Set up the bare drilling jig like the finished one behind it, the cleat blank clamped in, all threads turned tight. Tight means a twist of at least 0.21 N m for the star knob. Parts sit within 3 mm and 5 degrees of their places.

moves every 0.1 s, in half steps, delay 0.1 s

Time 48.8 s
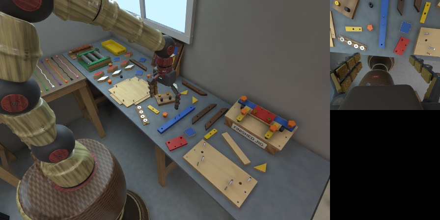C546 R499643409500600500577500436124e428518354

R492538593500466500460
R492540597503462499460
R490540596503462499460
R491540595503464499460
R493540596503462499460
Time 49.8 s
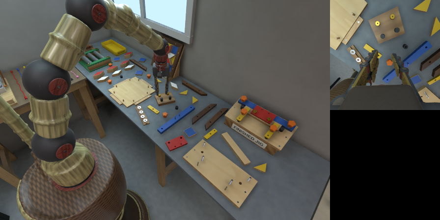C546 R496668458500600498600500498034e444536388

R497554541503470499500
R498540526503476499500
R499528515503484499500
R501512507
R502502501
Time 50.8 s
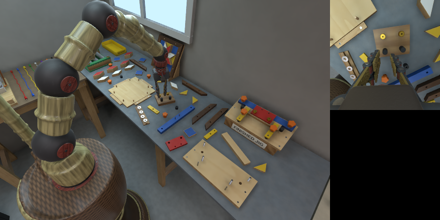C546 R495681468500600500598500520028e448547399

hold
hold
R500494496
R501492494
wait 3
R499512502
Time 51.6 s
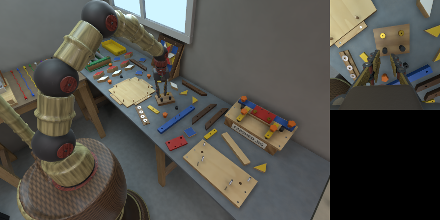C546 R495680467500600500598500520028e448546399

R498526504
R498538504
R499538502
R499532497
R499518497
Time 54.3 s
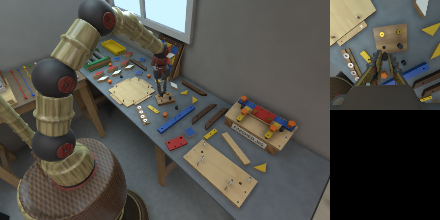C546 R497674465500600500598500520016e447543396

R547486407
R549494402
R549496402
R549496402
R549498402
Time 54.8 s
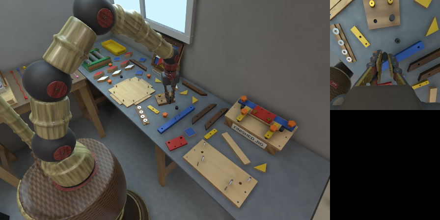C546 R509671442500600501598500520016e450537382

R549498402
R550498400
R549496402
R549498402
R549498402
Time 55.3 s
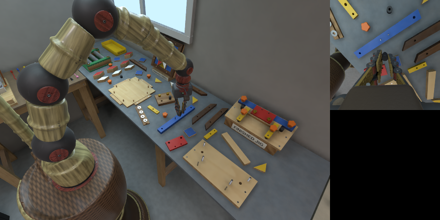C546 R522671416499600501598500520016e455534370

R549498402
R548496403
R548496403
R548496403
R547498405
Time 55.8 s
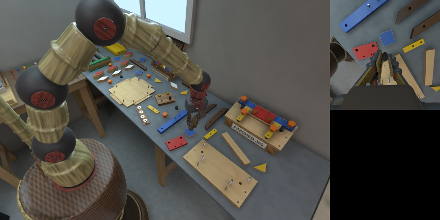C546 R535671390499600501598501520016e461534359

R542502416
R533508429
R522520453
R511534474
R503548490
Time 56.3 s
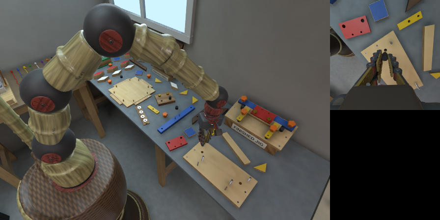C546 R546674369499600501598501520016e468537351

R499550497
R496540498499500497500
R496524500
R496508500
R497500501
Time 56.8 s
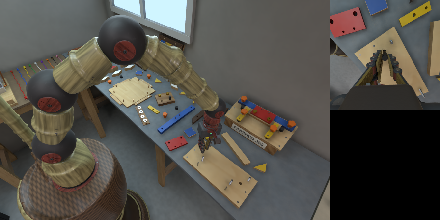C546 R547685368500600500598500520016e473543351

hold
hold
hold
hold
R495496502
hold
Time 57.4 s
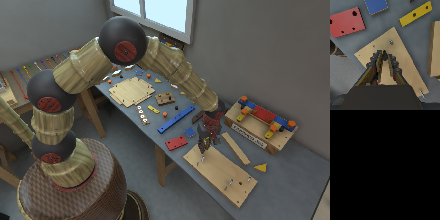C546 R547686368500600500598500520016e473543352

hold
hold
R497504501
R496510503
R496512503
R497508501
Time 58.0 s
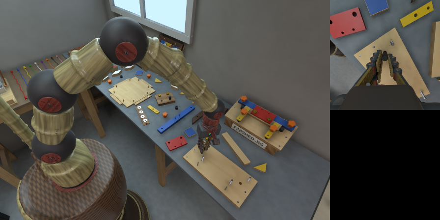C546 R546687369500600500598500520016e474544352

R498506499
hold
hold
R496506500
R496512500
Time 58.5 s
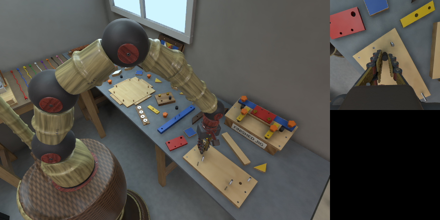C546 R546689369500600500598500520016e475544352

R496516500
R496518500
R496520500
R496520500
hold
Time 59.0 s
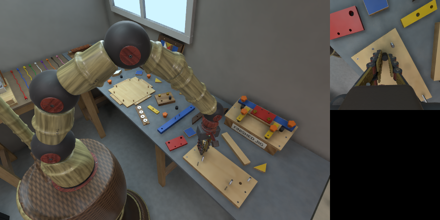C546 R546691369500600500598500520016e476546353

hold
R496506500
R496502500
R496498500
R496494500
hold
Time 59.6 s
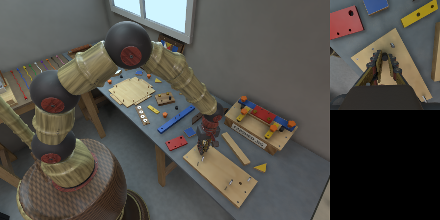C546 R547692369500600500598500520016e476546353

hold
R496494500500500500510
R496494500500500500508
hold
hold
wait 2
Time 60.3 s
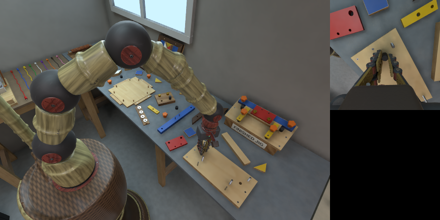C546 R546691369500600500598500520018e476546353

hold
hold
R497488501
R496472500
R496454500500500500504
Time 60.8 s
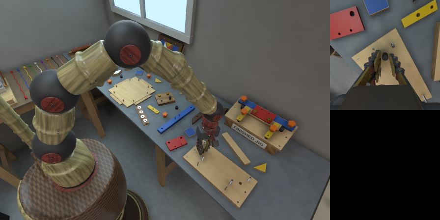C546 R546690369500600500598500520024e475545353

R496440503
R492442516
R484454539
R473472565
R466486591
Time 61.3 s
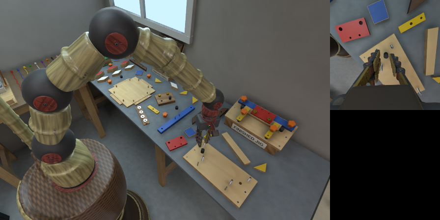C546 R544678375500600500598500520028e469539353

R461494604
R459498607
R459496605
R459496605
R458496607
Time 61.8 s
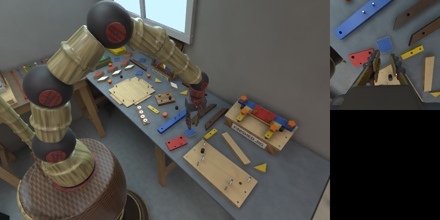C546 R535677402500600499598500520028e464539365

R459496607
R459496607
R460498606
R460498606
R459498605
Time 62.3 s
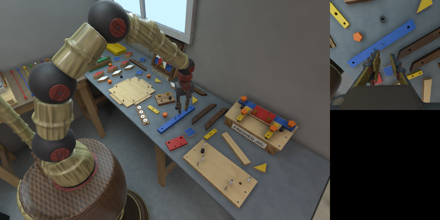C546 R524677431501600499598500520028e460541379

R459496605
R461496604
R462498602
R463500600
R468506587
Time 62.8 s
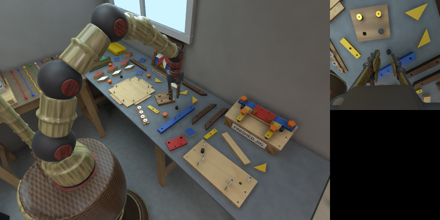C546 R514677459501600499598500520028e456547393

R475516568
R483526541
R492526519
R498516504
R499506497
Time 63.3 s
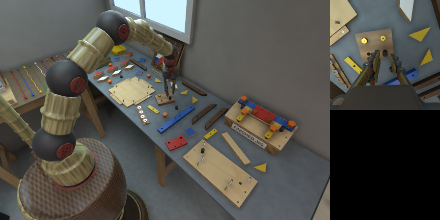C546 R509682473501600499598500520028e455555403

R499498497502500501500
hold
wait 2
R500496496
R502498492
hold
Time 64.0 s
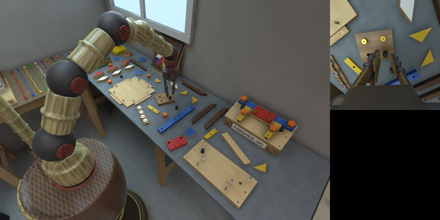C546 R509683473500600500598500520028e455555404

hold
R501496498
hold
hold
R499504497
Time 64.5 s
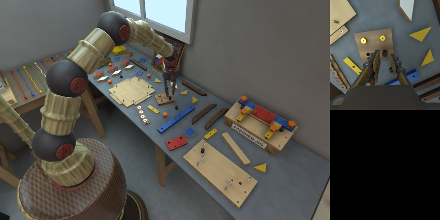C546 R509684473500600500598500520028e456555403

R501514498
R501524498
R501526498
R502522496
R500512496
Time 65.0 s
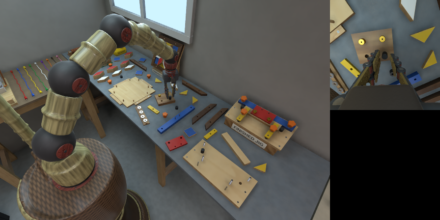C546 R510688473500600500598500520028e457558405

R499502497
hold
R501496498
R501496498500500500481
hold
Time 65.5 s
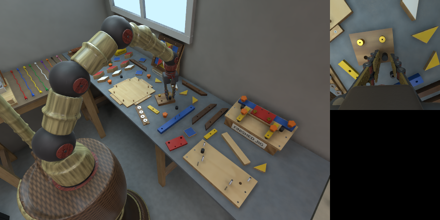C546 R510691473500600500598500520028e457559405

R499498497
hold
hold
hold
hold
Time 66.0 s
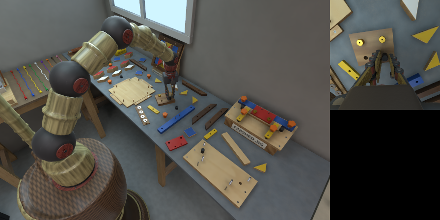C546 R510691473500600500598500520017e457559406

hold
hold
hold
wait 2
R502484496
R500472496
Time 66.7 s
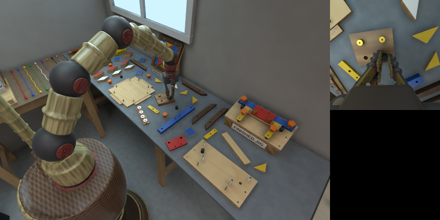C546 R510691473500600500598500520015e457559406

R499458497
R500450496
R503438490
R508434481
R520444458500504500500
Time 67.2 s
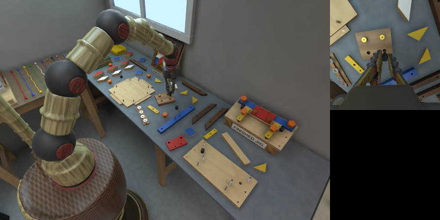C546 R510679472500600500598500520015e455553402

R532456435500508500500
R542474416499510502500
R547488405499512502500
R550496400500516500500
R550496400500520500500
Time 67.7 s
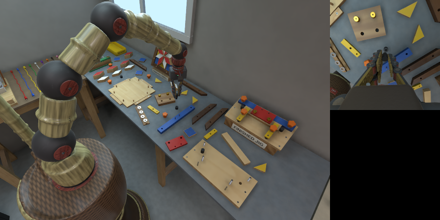C546 R518671455499600500599501513015e457545391

R549496399498522499500
R549498399498524499500
R549498399498528499500
R550496400498530499500
R550496400498534499500
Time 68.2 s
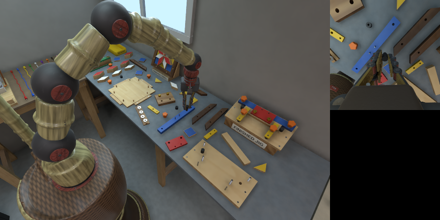C546 R533671426500600501599500488015e462542378

R549496399498536499500
R548498401498538499500
R548496401500538500500
R548496401500538500500
R548496401498538499500
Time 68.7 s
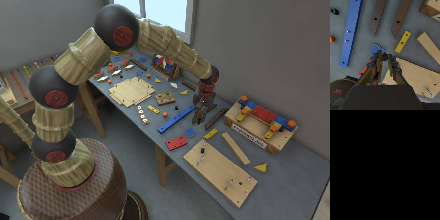C546 R546671400499600501590501456015e468541366

R548498401498538499500
R548496403498536499500
R548496403498534499500
R547496403498532499500
R545498402498530499500
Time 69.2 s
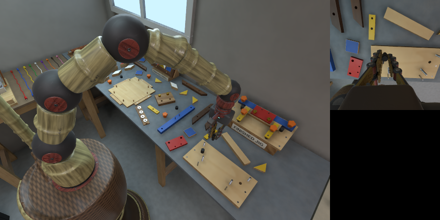C546 R559671376499600501572501431015e474543354

R548496401498526499500
R547498403498524499500
R548496403499522497500
R547496403498518499500
R544496403498514499500
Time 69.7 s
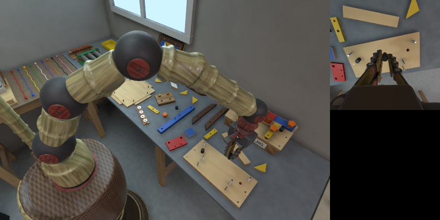C546 R573671347500600501552501415015e482547342

R541500413498510499500
R535506426499508497500
R522520449
R510534472498504499500
R503544490498502499500
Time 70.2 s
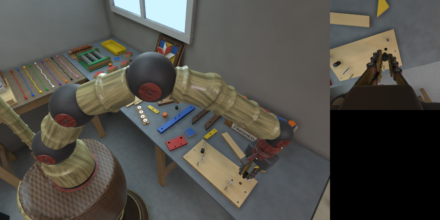C546 R583675328500600500545501411015e490555333

R498550499
R497540501
R496528500
hold
R496500500
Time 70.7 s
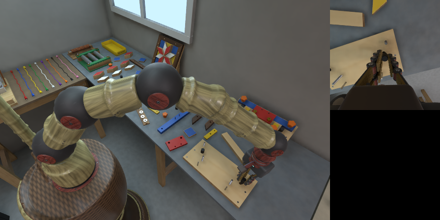C546 R583685327500600500545500410015e493561332

hold
R497496501
hold
hold
hold
R495494502
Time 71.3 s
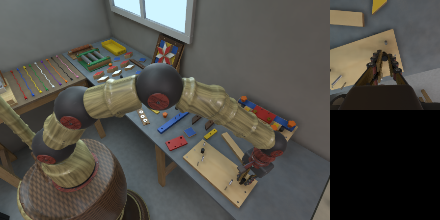C546 R583686327500600500545500410015e494561332

hold
hold
R497496501
hold
R497498501
R496504503
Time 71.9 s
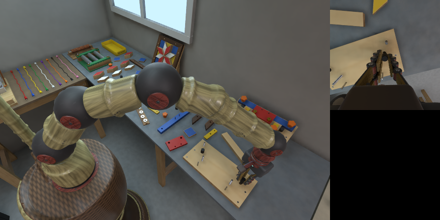C546 R583686328500600500545500410015e493561332

R496508503
R495508502
R496506500
R496504500
R497506501
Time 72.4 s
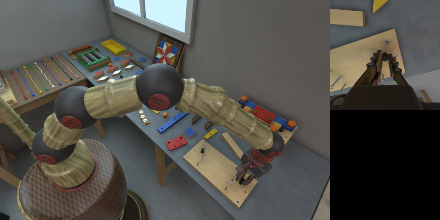C546 R583688328500600500545500410015e494562332

hold
hold
hold
R496506498
R496512498
R496518498
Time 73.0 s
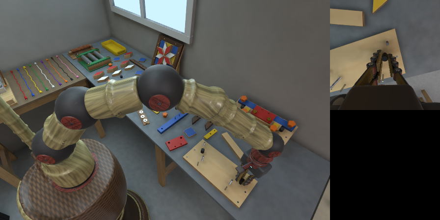C546 R583689328500600500545500410015e494562332

R497520501
R496522500
R496522500
hold
hold
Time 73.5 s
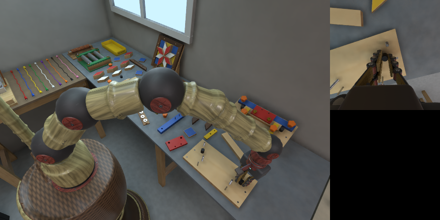C546 R583691328500600500545500410015e496564332

R496516500
R496520500
hold
hold
R496514500
R496508500
